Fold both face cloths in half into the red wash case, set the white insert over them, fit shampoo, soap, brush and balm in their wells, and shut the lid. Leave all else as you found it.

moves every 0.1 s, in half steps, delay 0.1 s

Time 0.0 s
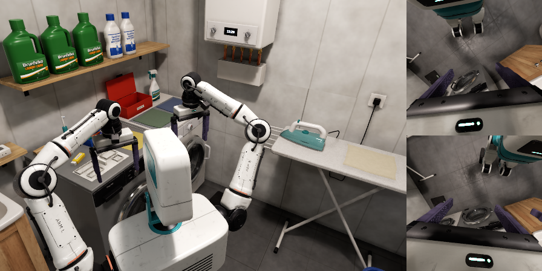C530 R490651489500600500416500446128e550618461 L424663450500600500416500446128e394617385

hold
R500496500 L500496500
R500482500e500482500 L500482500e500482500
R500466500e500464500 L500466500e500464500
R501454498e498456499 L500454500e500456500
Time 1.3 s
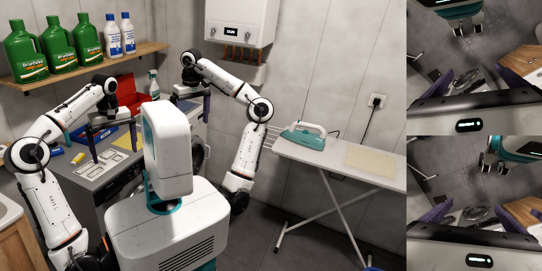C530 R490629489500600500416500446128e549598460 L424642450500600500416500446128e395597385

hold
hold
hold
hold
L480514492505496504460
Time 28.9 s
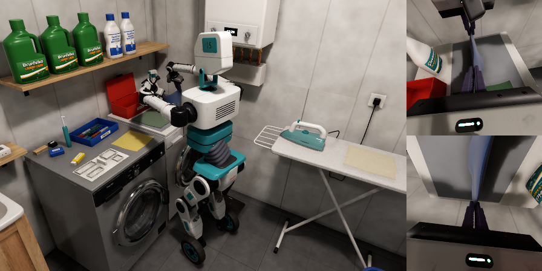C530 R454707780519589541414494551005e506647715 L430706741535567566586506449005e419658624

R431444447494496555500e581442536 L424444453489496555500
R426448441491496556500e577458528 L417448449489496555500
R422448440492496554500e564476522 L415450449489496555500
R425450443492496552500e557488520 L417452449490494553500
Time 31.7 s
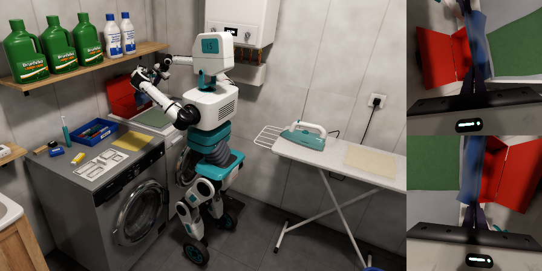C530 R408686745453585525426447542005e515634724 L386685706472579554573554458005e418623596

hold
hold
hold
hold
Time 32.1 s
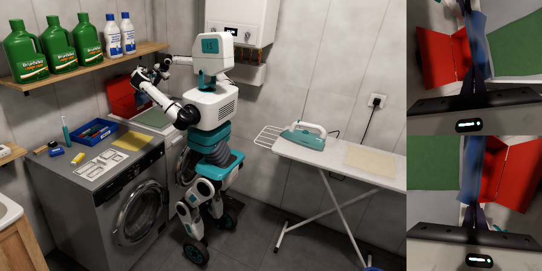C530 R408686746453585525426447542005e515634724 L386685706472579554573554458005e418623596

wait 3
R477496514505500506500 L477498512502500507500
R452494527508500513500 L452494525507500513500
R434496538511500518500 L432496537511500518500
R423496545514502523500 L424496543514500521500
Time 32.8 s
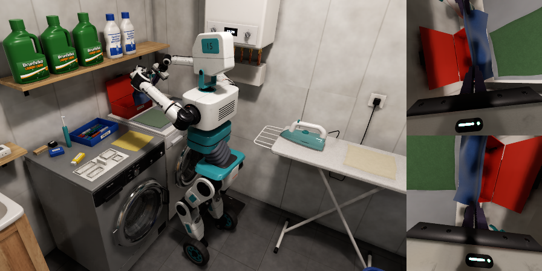C530 R403685748450582527429443540005e512636723 L381685709469577556570558459005e418626598

R423504545517502526500e464524487 L426504542516500524500e502532528
R429514541517500526500e472526489 L431514539515500526500
R439524535517500526500 L439526535516500528500e499540523
R444534533516500528500 L442534532516498528500e495554517
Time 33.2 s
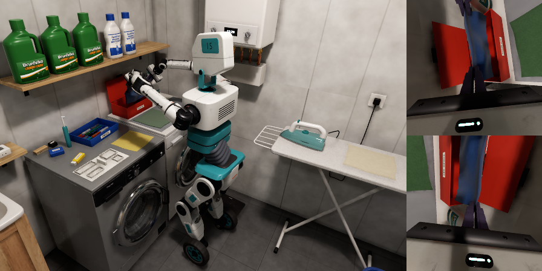C530 R387687757437569536440428534005e504641720 L366686718458565563560572465005e418634604

R446542531516500530500 L446540531516498528500e496564520
R451544531516500530500 L449544530516500530500e499572523
R451546529516500528500 L451546531516500530500e509582526
R452544527517500526500 L453544529516500528500e516594530
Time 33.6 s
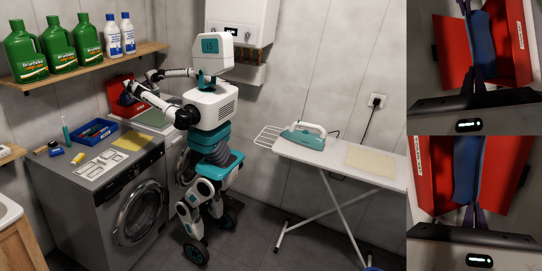C530 R376695764425551543456414525005e499651719 L354695724446548570544586474005e417647608

R462544520514500523500e476542482 L464542522514500523500e521594527
R477544512509500518500e483580480 L477544514510500516500e525588520
R496544501503500505500e499578496 L494544500505498506500
R516548503497502495500e515548507 L509544492497498495500
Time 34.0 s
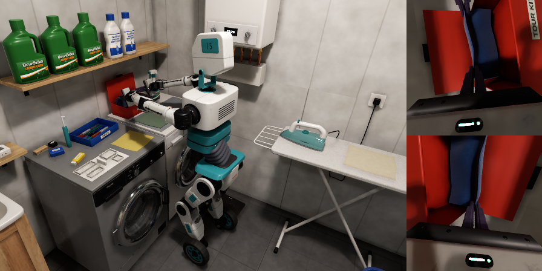C530 R368704767418534546470406516005e493664714 L347704729441533574530594482005e420666614

R520532496492500487500e510504509 L516530488492498485500e489502488
R523522488486502477500e501482503 L519520487486498477500e491492489
R523518486484502472500e496480499 L521516486483500474500e495490494
R526520485484500472500 L524518484484500472500e497488501
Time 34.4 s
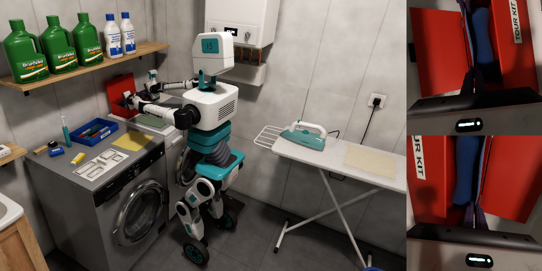C530 R371712767422544545461410522005e495668715 L350712727444542571539589478005e419668612

R531522482484498472500 L528522484484500472500
R533522481484500472500 L531522482485500474500
R533522481485500474500 L533522481485500474500
R524518482489500480500 L524518482488500479500
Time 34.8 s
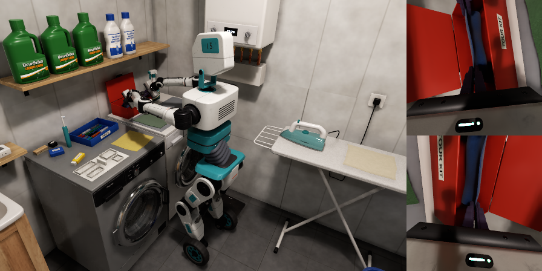C530 R378717763434564538444423532005e494665715 L356716724454560565556577468005e419666612

R513508492495500490500 L513508492
hold
L500500500
hold
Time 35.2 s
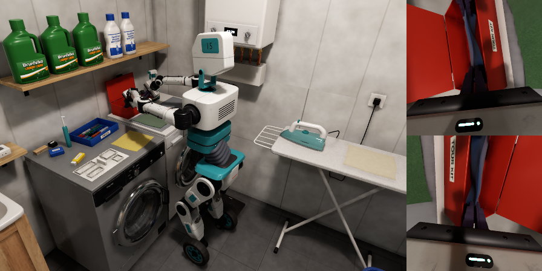C530 R381719761439571535438430535004e493664714 L359718721460567562562570464005e419666612

hold
R500502500498500499513 L500500500501500498514
hold
R500500500501500498500
hold
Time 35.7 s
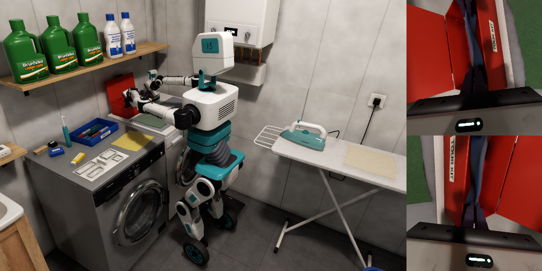C530 R381719761439572534438430536011e493664714 L359718722460567563562570465005e419666612

R503498499 L503498499
R510480495 L507480490
R520458489 L513458479
R531440480 L524444470498500499500
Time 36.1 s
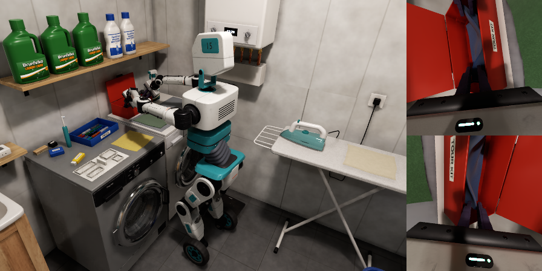C530 R382718761440572535437431535018e494663715 L360717721460567562563570465019e417665610

R544440474497500497500 L535442463497500497500
R564452463490498486500e551454533 L558454455492498485500e472452449
R583468448482496476500e547454525 L582470446485498474500e479454460
R594488439478496468500e542466519 L596488442480498469500e487462473
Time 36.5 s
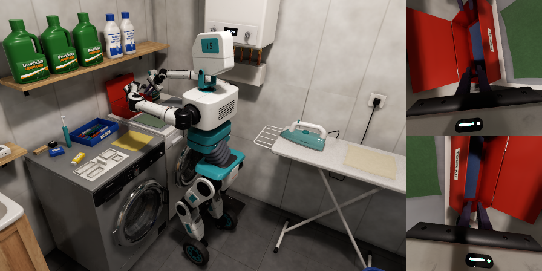C530 R392706755443575532435434537017e505654724 L368705712463570560566566464019e409655598

R595504435477496466540e531478514 L600504441478498464540
R588528433475494461540e505490504 L599528445475496459540
R578548432470494455540e486502491 L594548446473496454540
R566566430468494454540e465514483 L587564450473496454540
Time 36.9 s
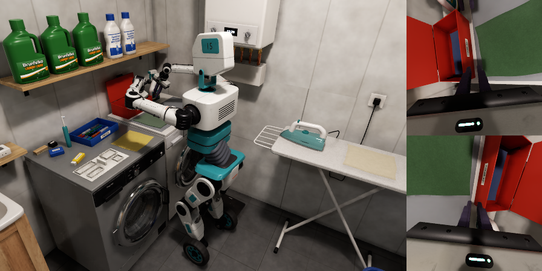C530 R412706742463591518420459543017e512649727 L389706700481586548581541458019e407650593

R554574433471494458540 L578570457474498456540
R542560446477496466531 L563560467480498464539
R531542461485498474500 L543542476485498474500
R517522480492498487500 L523522486492498485500
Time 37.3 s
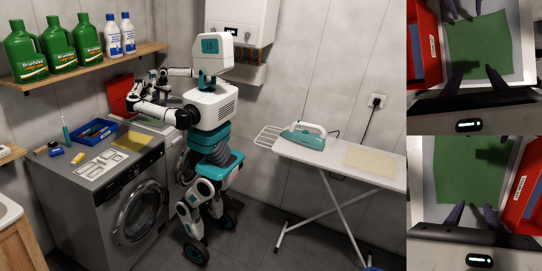C530 R424720728491600497411494545064e505653723 L405719690509595531589507455077e407656595

R504508493 L509508497497500495500
hold
hold
R500500500
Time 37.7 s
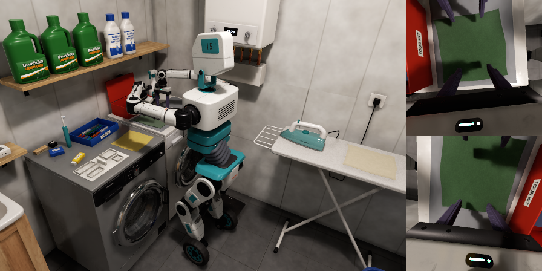C530 R426723726497600493410500544076e503655722 L408722689514595528590499456077e407658595

hold
hold
R499520502 L498520499
R499540504 L497540501
R499546504 L497548503
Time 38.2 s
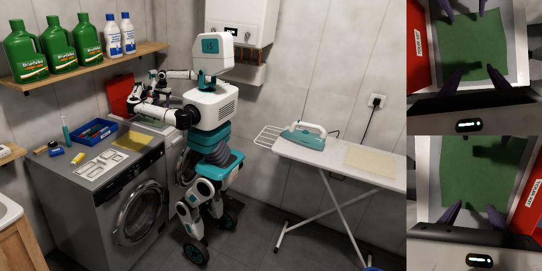C530 R426726726497600493410500545076e503656722 L408725689514595528590499456077e407659595

R497538503 L499540502
R500524500 L500524500499500502500
hold
hold
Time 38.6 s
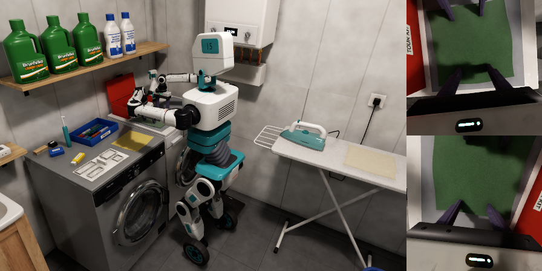C530 R426733726497600494410500545076e502660722 L408732689514595527590500456077e408664596

R500500500
L500500500
R500502500 L500502500
R500504500 L500506500
R500506500 L500508500
R500506500 L500508500
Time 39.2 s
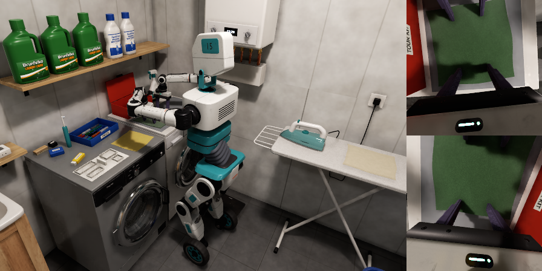C530 R426733726497600494410500545076e502660722 L408732689513595527590500456077e408664596

L500510500
R500506500
R500508500
L500510500
hold
R500508500
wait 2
R500508500500500500490 L500510500501500498490
R500508500500500500490 L500510500501500498490
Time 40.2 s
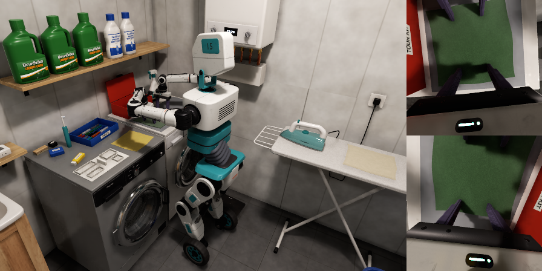C530 R426733726497600494410500545076e502660722 L408732689513595528590500456077e408664596

R500508500499500497490 L500510500498500499490
hold
R500508500500500500490 L503510499498500499490
R502508501500500500490 L503510499498500499490
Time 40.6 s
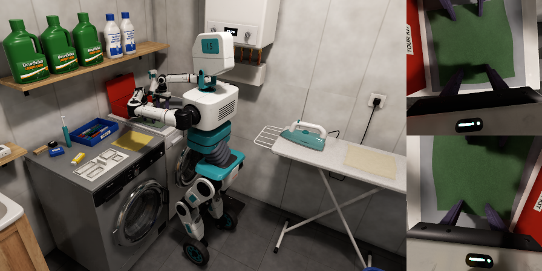C530 R426733726497600494410500545066e502660722 L407732689513595528590501456058e408664596

R502508501498500499490 L503510499499500497490
R502508501498500499490 L503510499499500497490
R502508501501500498490 L503510499498500499490
R502508501501500498490
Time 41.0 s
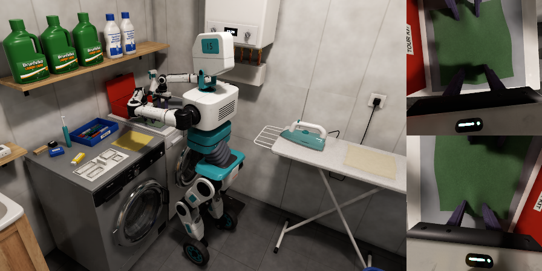C530 R426733726497600494410500545047e502660722 L407732689513595528590500456056e408664596

R500508500500500500490 L503510499498502499490
R499508502500500500490 L503510499499502497490
R501508503498500499490 L503510499499500497490
R501508503498500499490 L501510498498500499490
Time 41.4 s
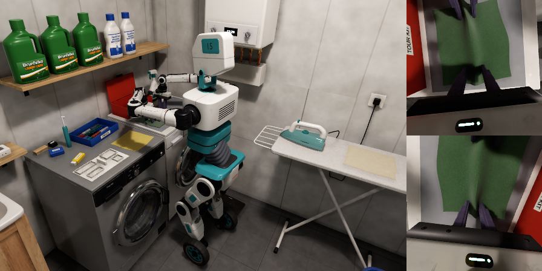C530 R426733726497600494410500544029e502660722 L407732689513595528590500456039e408664596

R501508503501500498490 L501510498498500499490
R502508501501500498490 L501510498498500499490
R500508500500500500490 L501510498498500499490
R501508503500500500494 L503510499498500499490
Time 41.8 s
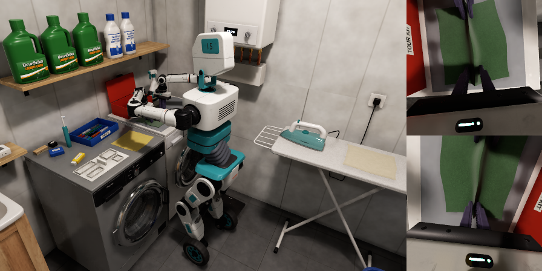C530 R426733726497600494410500544011e502660722 L407732689513595528590501456030e408664596

R501508503500500500495 L503510499499500497490
L503510499499500497490
L503510499498500499490
L503510497498500499490
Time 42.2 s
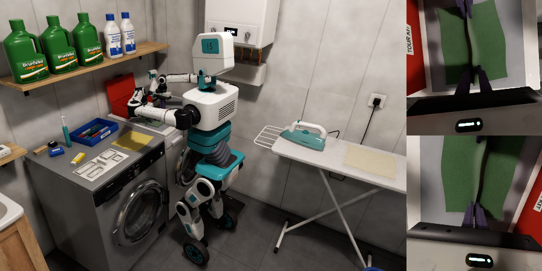C530 R426733726496600494410500544006e503660722 L407732689513595528590500456021e408664596

R502508501501500498490 L503510497498500499490
L503510499498500499490
L503510499498502499494
L503510499499502497494
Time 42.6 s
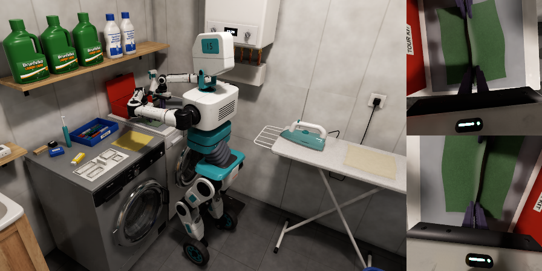C530 R426733726497600494410500544005e502660722 L407732689513595528590501456011e408664596

L501510498499500497494
hold
hold
hold
L503510499498500499490
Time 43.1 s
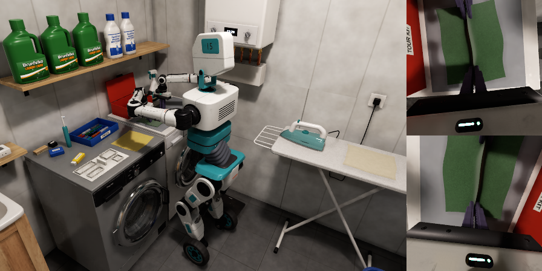C530 R426733726497600494410500544005e502660722 L407732689514595528590500456006e408664596

hold
hold
hold
R499480502 L501482498
R499450502 L499452497
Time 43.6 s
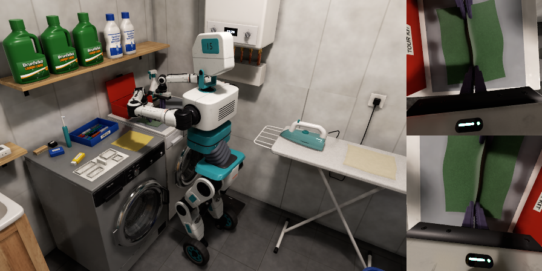C530 R426733726497600494410500544005e502660722 L407732689513595528590500456005e408664596

R495422503 L496422501
R494410505 L493410502
R489410509501500503500e487456488 L487412508501500503500e506450514
R480416517505502506500e490454486 L478416516504502508500e512450514
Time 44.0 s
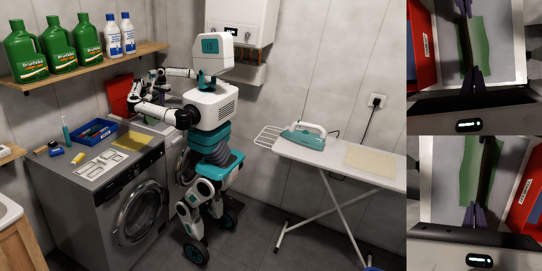C530 R425716727497600494410500544005e501654721 L406715690514595528590500456005e408658597

R466420527514504521500e514458502 L464418529512504523500e508454502
R455424538526506537500e542464521 L452422540522504538500e500458487
R445426548530508545500 L441426547527506546500e497464482
R438430552530508545500 L435430553529506547500e499470489
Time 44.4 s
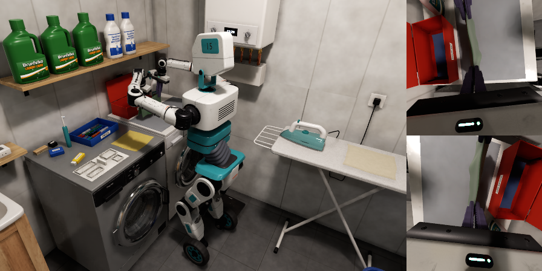C530 R417698733478597508414477546005e504645722 L398698697495592539586523455005e409647597

R431440552529506542500 L428440555528506544500e501480496
R429452553527504542500 L425452554525504541500e503492499
R423470553522502536500 L421468553520502536500e507504513
R419486550518502531500 L419486552518502531500e509514519
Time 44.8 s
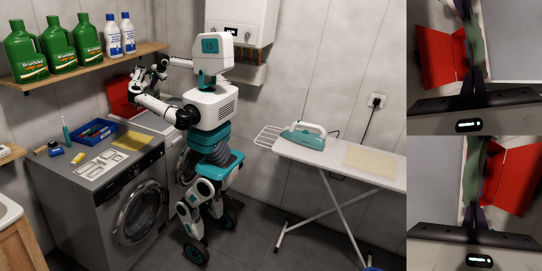C530 R402686745450582527428443541005e509642724 L382685708470578555572556459005e410643597

R419504546517502526500 L418504548516500528500e508524521
R424514543517500526500 L424516543517500526500e507530519
R433526540516500528500 L434528538517500526500
R441536536516500530500 L439536533518500529500
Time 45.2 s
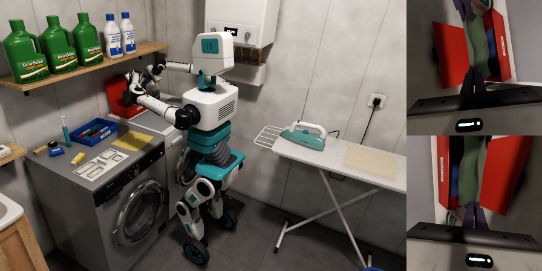C530 R385686754436568536441426534005e503647721 L365686718457564564559574466005e412647602

R444544533516500528500 L444544533518500531500
R446548531516500528500 L446548531516500528500
R448548532516500528500 L447550530516498528500
R451548529516500528500 L451548529516500528500
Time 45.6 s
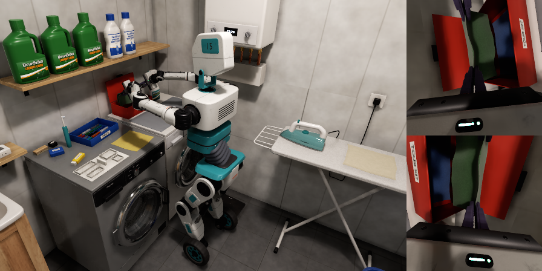C530 R373695761424548543458413524005e498657719 L353695725445546570542588476005e414657606

R464548520512500523500 L464548520512500523500
R482548509508500513500 L482548509508500513500
R504544499501502498500 L505546497501500498500e507538504
R519540491490502484500 L519542487491498482500e494514492
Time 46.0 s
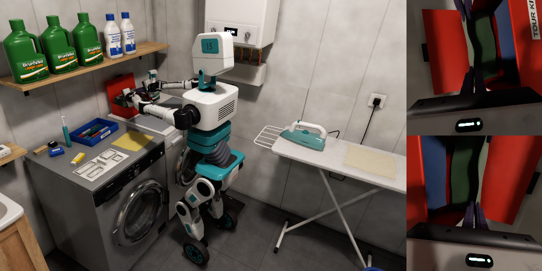C530 R367706765418536546469407518005e493669714 L347705729440533573530594482005e420669613

R532536485482502469500 L527536481482498469500e494492492
R539536481477500459500 L534532479476500461500e502486501
R538532478480498464500 L538530480479502466500e501490504
R534532479485500474500 L533530481485502474500e497496501
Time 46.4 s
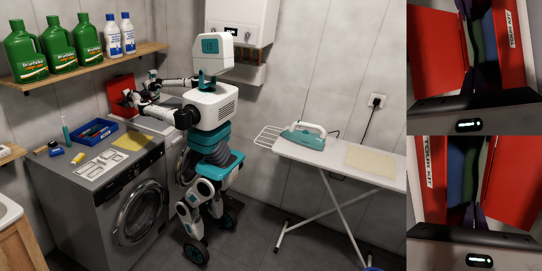C530 R373713761429558540450419529005e493666714 L354713725450555567551581471005e419670612

R529532482488500479500 L529532482488500479500e499498497
R526528485489500482500 L526528485491500482500
R516516490493500487500 L515516492495500490500
R505506497
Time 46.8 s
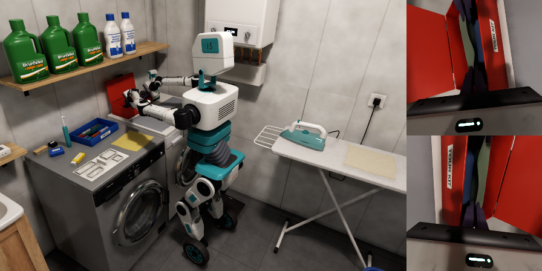C530 R379719758438570535439429535005e493664714 L359719722459566563561571465005e419669611

L501500498499500497500
hold
L500500500
hold
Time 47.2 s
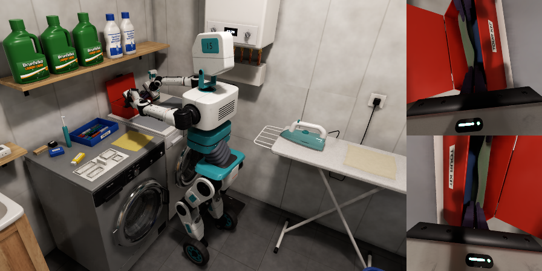C530 R379719758439571534438430535005e492664713 L360719721460567562562570465005e419669611

hold
hold
R501500498500500500513 L501500498500500500513
hold
R502500501
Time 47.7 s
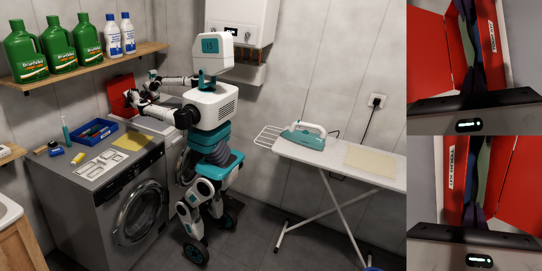C530 R379719758438571534439429535005e492664713 L360719722459567563561571465005e419669611

hold
R503498499 L502498501
R513474493 L507474490
R525446487 L517450474
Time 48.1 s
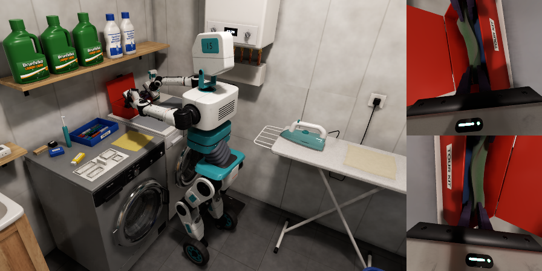C530 R379719757439571534438430535018e493664714 L360719721460567562562570465018e418669611

R529430482 L522438457497502501500
R528436477499498496500 L528440444492506504500e454462433
R524462463501490484500 L531454420485512508500e453460416
R520490441503482471516 L536468398478520510500
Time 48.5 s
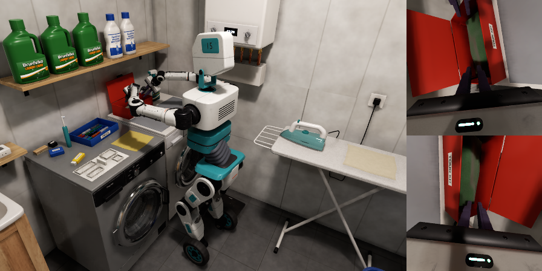C530 R385706754439572534438430535018e501656721 L364707713459567562560571462018e409663598

R521512419505476458500 L535476387476524511500
R525518413507474450500 L535476387473524513500e475464411
R523518426509478457500 L537478388473522513500e484464417
R517512447508484469500 L537478388474522511500e490466417
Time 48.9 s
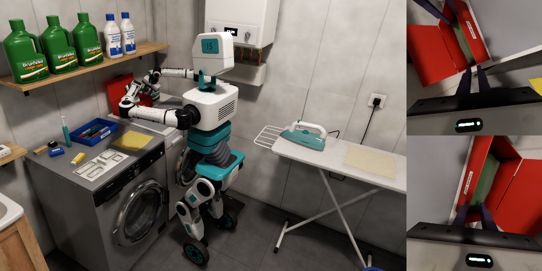C530 R390707738457585529415451520034e494652715 L372700689462573556545568442018e401656577

R508504473503492482500 L537478388474524511500
R503502490 L537478388473524513500
R502502501 L537476388473524513500
L537476388473522513500
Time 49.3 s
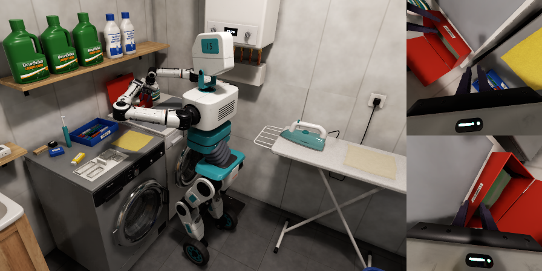C530 R392708731468590529408463512034e489650710 L380695665463579548528559424018e400650558

L536476385473522513500e516476423
L536476385471524512500
L535474387471524512500
L535474387473522513500
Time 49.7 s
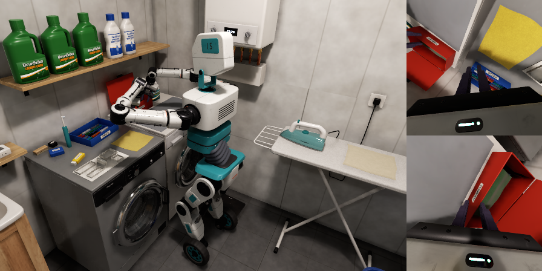C530 R393708731468590529408463512034e489650710 L388689640461584539508545411018e403646540

L535476387473522513500
L533476387474522511500
L533474387474522511500
L535472387473524513500
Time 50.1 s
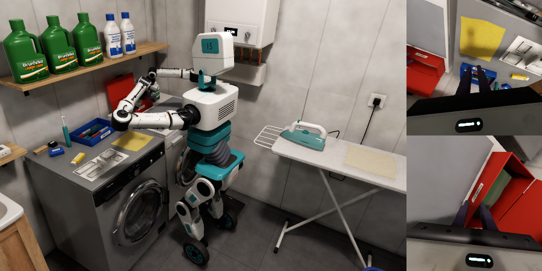C530 R393709731468590529408463512034e489650710 L396684615459586530489528405018e410645524

L535474387473524513500
L531476392474520511500
L525480412478516510500
L520484437483514507500
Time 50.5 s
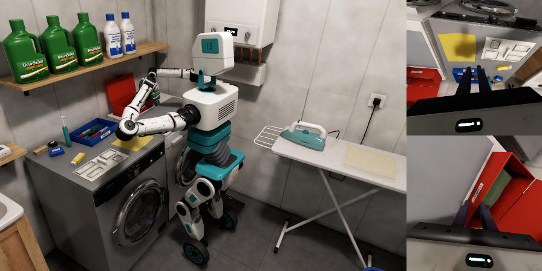C530 R393708731468590529408463512034e489650710 L403678591454586521471508405018e419649509

L510492468
L503498490
hold
L500498500498500499500
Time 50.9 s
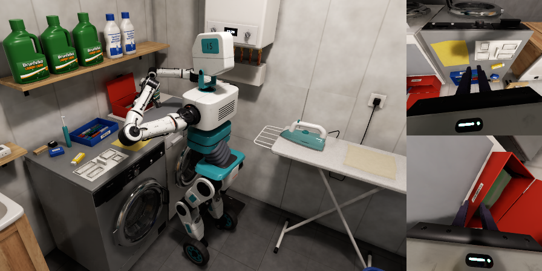C530 R393708731468590529408463512034e489650710 L406676583452586518465500406018e423651505

hold
hold
B500500505
B500500513
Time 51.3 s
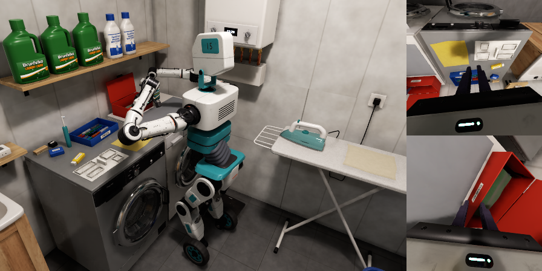C530 R393708731468590529408463512034e489650710 L406676583453586518465500406018e423651505

B500500523
R499500497 B500500533
B500500542
R499500497 B500500550
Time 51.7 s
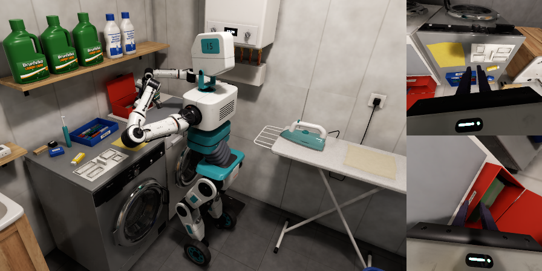C530 R384708722466590527407463506034e482650707 L408676575452586514471500404018e430651499

L501500498 B500500557
R499500497 B500500564
L501500498 B500500569
B500500573
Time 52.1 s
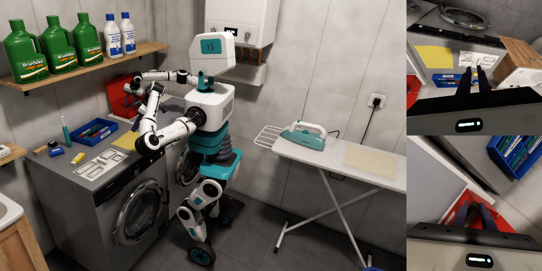C530 R366709697462590521408463490034e465650698 L414676556450586506488500401018e449651484

B500500576
B500500579
B500500580
R499498497 B500500579
